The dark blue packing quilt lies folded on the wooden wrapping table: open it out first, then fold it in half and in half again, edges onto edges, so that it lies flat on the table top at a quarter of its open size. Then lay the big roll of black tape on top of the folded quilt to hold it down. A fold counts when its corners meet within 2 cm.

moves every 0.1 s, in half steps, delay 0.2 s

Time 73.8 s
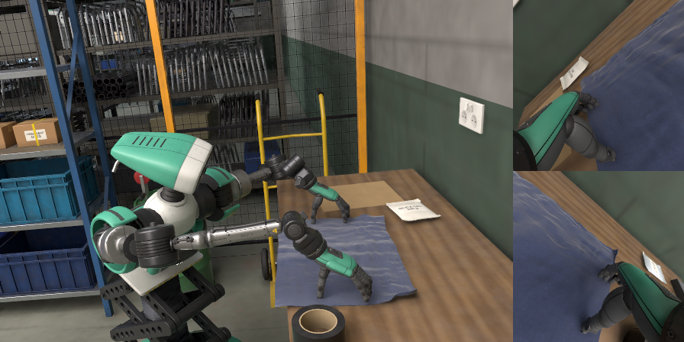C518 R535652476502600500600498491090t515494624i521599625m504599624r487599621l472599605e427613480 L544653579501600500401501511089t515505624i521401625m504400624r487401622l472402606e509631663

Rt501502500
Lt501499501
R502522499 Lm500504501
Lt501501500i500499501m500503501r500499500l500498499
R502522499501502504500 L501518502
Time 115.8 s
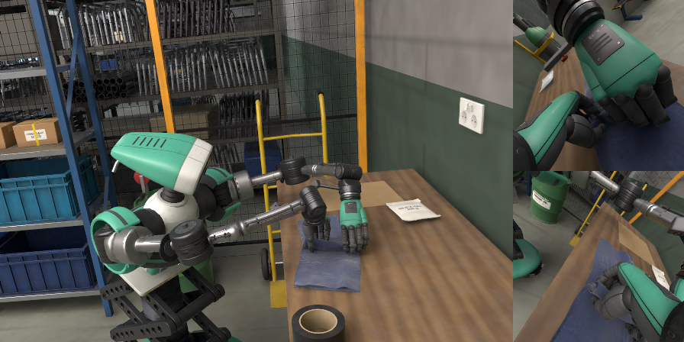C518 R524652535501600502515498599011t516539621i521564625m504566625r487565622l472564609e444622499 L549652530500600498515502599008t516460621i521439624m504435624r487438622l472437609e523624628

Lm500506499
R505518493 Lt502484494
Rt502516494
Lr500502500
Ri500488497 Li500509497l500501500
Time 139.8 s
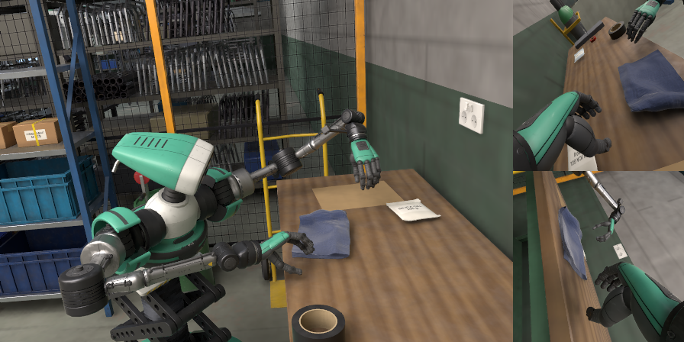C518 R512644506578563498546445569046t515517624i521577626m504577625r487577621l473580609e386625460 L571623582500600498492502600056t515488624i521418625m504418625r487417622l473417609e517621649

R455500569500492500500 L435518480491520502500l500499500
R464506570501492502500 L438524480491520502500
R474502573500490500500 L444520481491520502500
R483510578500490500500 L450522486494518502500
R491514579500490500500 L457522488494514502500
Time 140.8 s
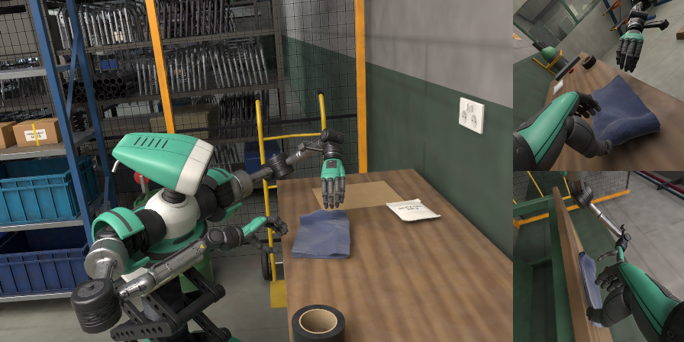C518 R499648542577563510535445576046t515517624i521577626m504577625r487577621l473580609e393638461 L543634573497599486522514597059t515491624i521416625m504416625r487415622l473413609e510629661

hold
R497502487500508500500t500499500i500501500m500501500r500502500l500501500
R497506474500516500500t500493500i500507500m500507500r500507500l500506500
R496508470500520500500r500507500
R496508473500518500500l500505500
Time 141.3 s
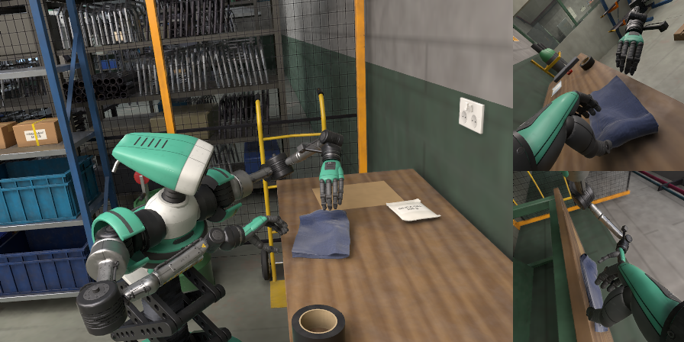C518 R499649543577563509536445575046t515516624i521577626m504578625r487578621l473580609e394640461 L542634573497599486523514596059t515491624i521416625m504416625r487415622l473413609e510629662

R497506484500512500500
hold
R500498500
R500498500
L498498494503500500500t500502500i500497500m500497500r500498500l500498500
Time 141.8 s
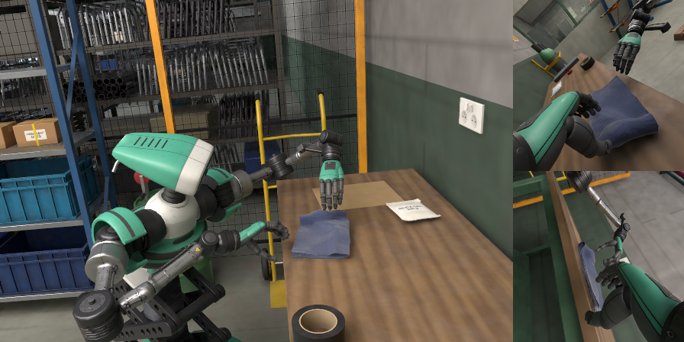C518 R498651537578563499545445570059t515510624i521584626m504584625r487584621l473587609e391645461 L542634573497599486523514596059t515491624i521416625m504416625r487415622l473413609e510629662

L488498476509500498500t500505500i500495500m500494500r500495500
L477498452515500496500i500495500e525480464
L468498431522500495500l500497499e533472445
L462498420526500494500e536468427
L458502419528500493500e536468417
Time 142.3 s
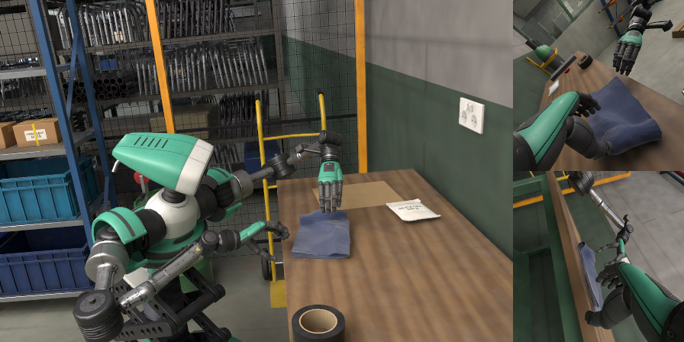C518 R498650537578563499545445570059t515510624i521584626m504584625r487584621l473587609e391645461 L540634568498600492523508597068t515494624i521412625m504411625r487411622l472411609e513627658

L456504420525500493500e529466418
L457518424525500493500
L459532433523500494500
L469546448517500496500
L481554464509500498500
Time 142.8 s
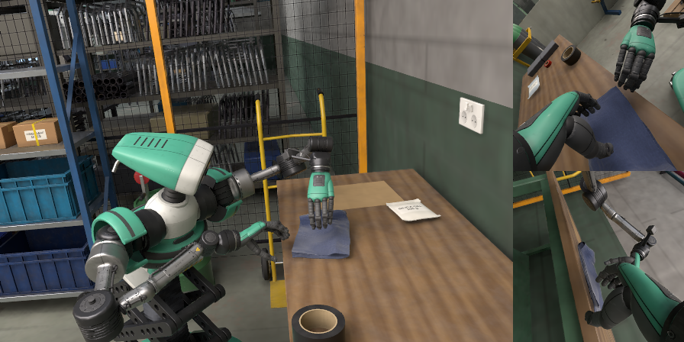C518 R498650537578563499545445570059t515510624i521584626m504584625r487584621l473587609e391645461 L529636547504598517522483596070t515495624i521411625m504410625r487410622l472408608e521619636

L492548481
L498534494
L500516500
hold
hold
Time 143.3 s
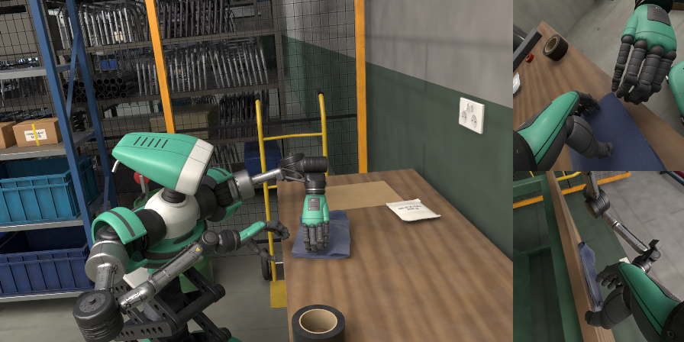C518 R498650537578563499545445570059t515510624i521584626m504584625r487584621l473587609e391645461 L525648539505597526522474594070t515495624i521411625m504410625r487410622l472408608e523620628

L498500501
L498504501
L500506500
L500506500
hold
L502502506
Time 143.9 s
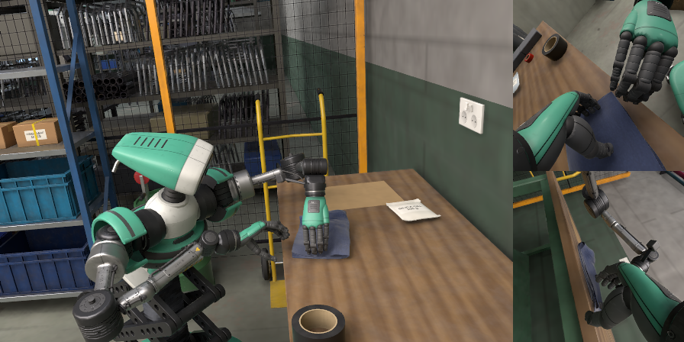C518 R498650537578563499545445570059t515510624i521584626m504584625r487584621l473587609e391645461 L524649539506597525522475594069t515495624i521411625m504411625r487410622l472408608e523621628

L505502509
L506502511m501500500
L507502512
L507504512
L506502513
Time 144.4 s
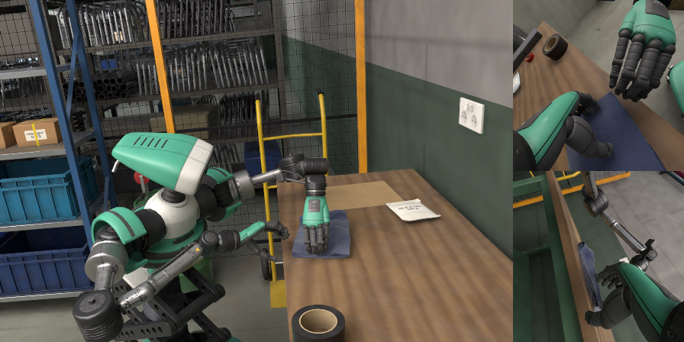C518 R498650537578563499545445570059t515510624i521584626m504584625r487584621l473587609e391645461 L525649540505597524522475594070t515495624i521411625m504410625r487410622l472408608e523621629

L506502513i500500501m500500501
L506504511
L503504507
hold
hold
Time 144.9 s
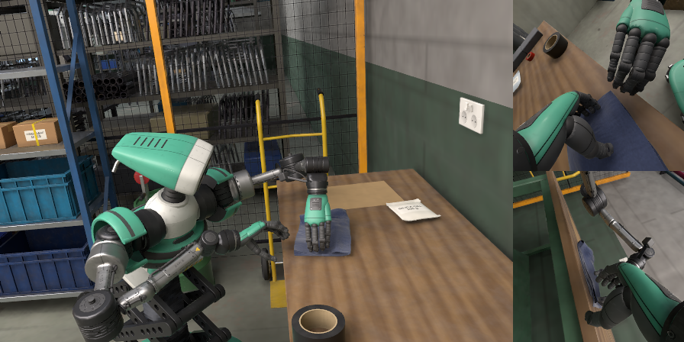C518 R498650537578563499545445570059t515510624i521584626m504584625r487584621l473587609e391645461 L526649543505597524522475594070t515496624i521410626m504410625r487410622l472408608e522622632

L501504502m499501500
L500500500498500501500t500501500i500500499m499500500r500498500l500499500
L500496500490504503500
L497492500480510503500t500504500i500497499m500497500r500496500l500497499
L497492500472510507500i500496500m500496500
L497496500469508509500t500502500i500498500m500498500r500499500l500498499
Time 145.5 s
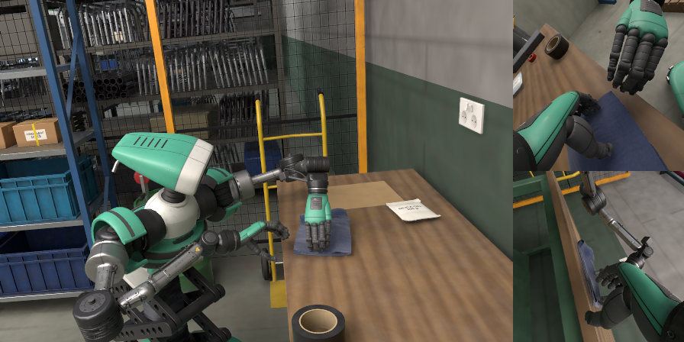C518 R498650537578563499545445570059t515510624i521584626m504584625r487584621l473587609e391645461 L527649543504598521523479595071t515496624i521410625m504410626r487409622l472408608e522623633

L497502500473506508500t500505500i500495500m500495500r500496500l500496498
L496504498478506508500t500503500i500498500m500497500r500498500l500498499
L495506497484506505500t500507500i500493500m500493500r500493500l500494497
L495508497490506503500t500502500i500498500m500498500r500497500l500498499
L496506495496506501500t500506499i500495500m500493499r500493500l500495498
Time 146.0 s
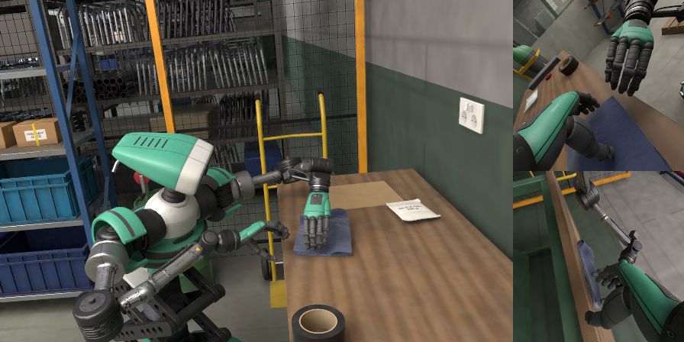C518 R498650537578563499545445570059t515510624i521584626m504584625r487584621l473587609e391645461 L526648542499600498531502595081t515501624i521405625m504405626r487405622l472404607e520628643

L495506494503506500500t500503500m500497500r500497500l500498499
L494508492510504497500t500506499i500497500m500494500r500494500l500496498
L495510494515502493500i500496499
L496508495515502493500
L497508497513500494500
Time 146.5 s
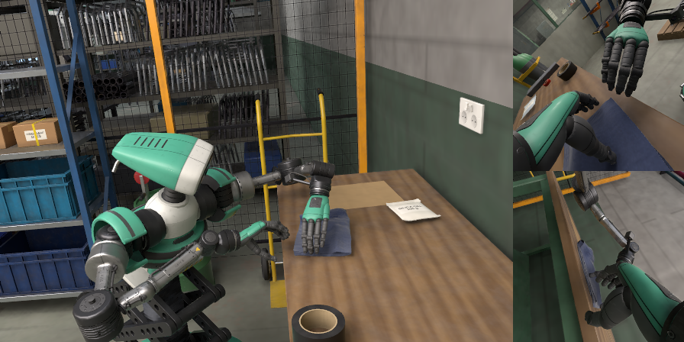C518 R498650537578563499545445570059t515510624i521584626m504584625r487584621l473587609e391645461 L524651540498600495536506593096t515509624i521398625m504398626r487397622l472399604e521629641

L499504498510500497500
hold
Lm501500500
hold
L501504502
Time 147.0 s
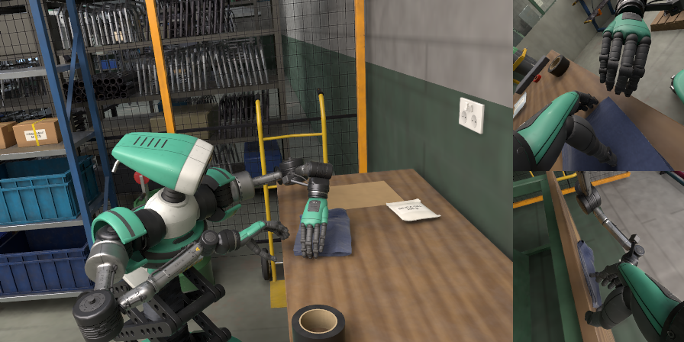C518 R498650537578563499545445570059t515510624i521584626m504584625r487584621l473587609e391645461 L524652539502600505537495593096t515511623i521395624m503395625r487394622l472397603e522627637

hold
L498506501
L498508501
hold
hold
Lm501500501
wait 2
L500508500500500500500
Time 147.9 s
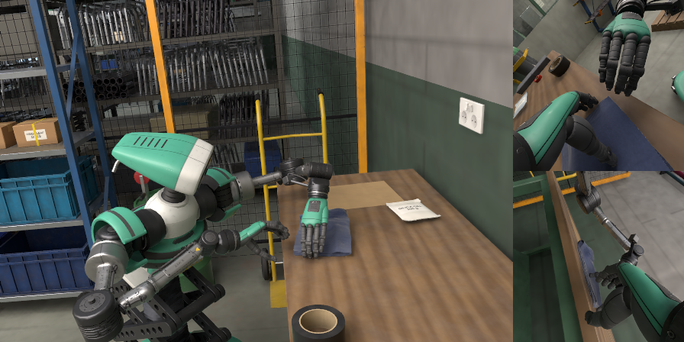C518 R498650537578563499545445570059t515510624i521584626m504584625r487584621l473587609e391645461 L524652539502600504537496593096t515511623i521395624m504395625r487394622l472397603e522628637

L498510501497500500500
L497510503497502500500t500499500i500505501m500501500r501504500l500503501
L498508504500504500500t501495502i499507502m500502501r501508500l500506503
L499508506t501486503i499511502m500506500r500508500
L502508506t501481504i500512501m500508500r500507500l500505503
L503508507501498502500t501474504i500513501m500510501
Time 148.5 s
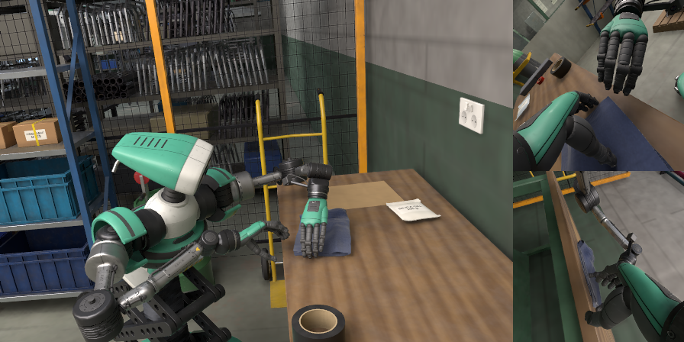C518 R498650537578563499545445570059t515510624i521584626m504584625r487584621l473587609e391645461 L524653539502600500537499593096t514512623i521398625m504395625r487396622l472399604e522629639

L505510506t502472503i500512501m500509501r500504500l500503502
L504512505500498500500t502474501i500510500m500507500r500504500l500503501
L504512505498496501500t502478500
L504512505t502481498i500506499m500504499r500503500l500501501
L504510505498496501500t503483498i500507499m500505500r500504500l500501500
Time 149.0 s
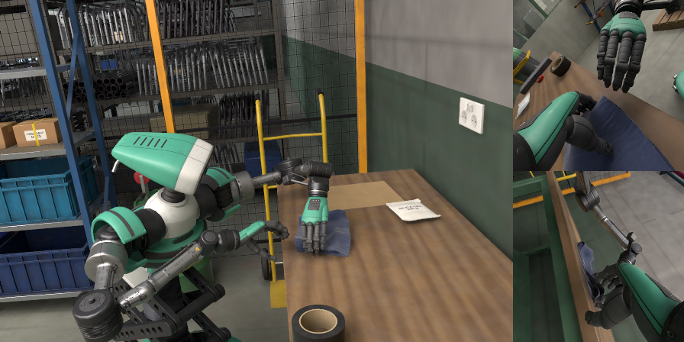C518 R498650537578563499545445570059t515510624i521584626m504584625r487584621l473587609e391645461 L525652541503600502536497593067t513494627i521416627m504407626r488406622l472407608e521628640

L504510505498496501500t503483497i500508499m500505500r500505500l500502500
L504508505497496503500t503484497i500510499m500507500r500508500l500506501
L504508505t502485496i500515498m500513499r500511500l500510501
L503508503498498501500t501493497i500513498r500515500l500514500
Lt500498499i500510499m500509500r500513500l500513500
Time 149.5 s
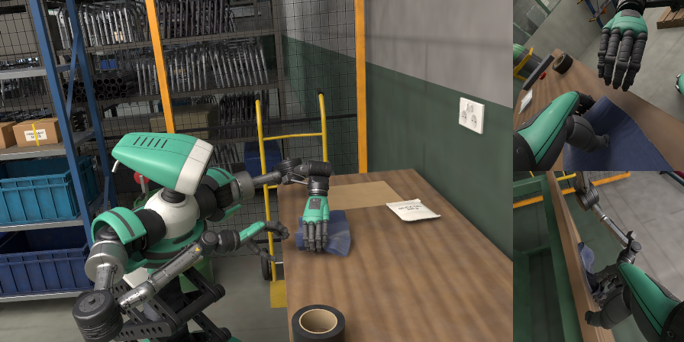C518 R498650537578563499545445570059t515510624i521584626m504584625r487584621l473587609e391645461 L525652542503600502533498594047t515479625i521420626m504414625r488413622l473412609e521629642

Lt500501500m500504500r500510500l500510500
Lt500502501r500506499
R500500500 Lt500502501i500503500r500505499l500504500
Li500502500
Lt500502500r500503500
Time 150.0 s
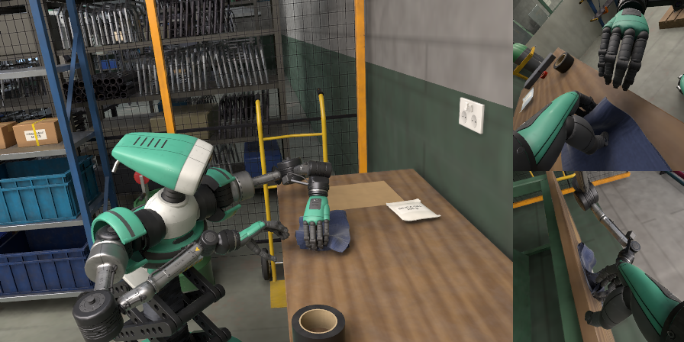C518 R498650537578563499545445570059t515510624i521584626m504584625r487584621l473587609e391645461 L526652543503600501532498595033t515476623i521429625m504426625r487429622l473428609e521629642

Lm500501500l500502500
R501494507496496501500t500494500i500506500m500506500r500506500l500503500
R500484516491488502500t500488500i500512500m500511500r500512500l500508498 Lt500502501
R502478524487482503500t500487500i500512500m500512500r500512500l500508497
R505476529483480504500l500508497
R509480531480478503500 Lr500501500
